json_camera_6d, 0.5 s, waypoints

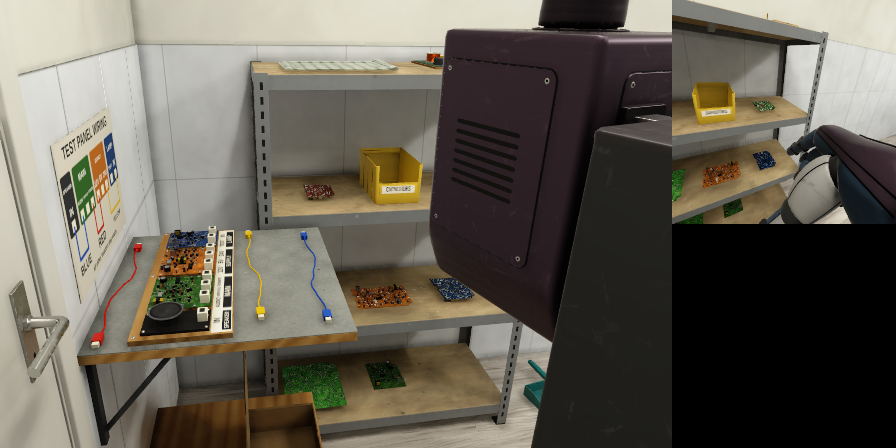R 317 -39 1109, -43 57 70, 59 -41 70, 61, tips 13 -11 103, 13 89 104, 5 37 63, -8 34 56, -18 33 50. Base. Camera 1434, 2 -93 -37
{"arm": {"position": [0.317, -0.039, 1.109], "rotation": [-0.686, -0.710, 0.160, 0.589, -0.412, 0.695], "gripper": 0.061, "thumb": [0.013, -0.011, 0.103], "index": [0.013, 0.089, 0.104], "middle": [0.005, 0.037, 0.063], "ring": [-0.008, 0.034, 0.056], "little": [-0.018, 0.033, 0.050]}, "base": [0.000, 0.000, 0.000]}

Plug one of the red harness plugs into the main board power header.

{"arm": {"position": [0.317, -0.039, 1.109], "rotation": [-0.686, -0.710, 0.160, 0.589, -0.412, 0.696], "gripper": 0.061, "thumb": [0.013, -0.010, 0.103], "index": [0.014, 0.089, 0.104], "middle": [0.005, 0.037, 0.063], "ring": [-0.008, 0.034, 0.055], "little": [-0.018, 0.033, 0.050]}, "base": [0.011, -0.115, 0.280]}
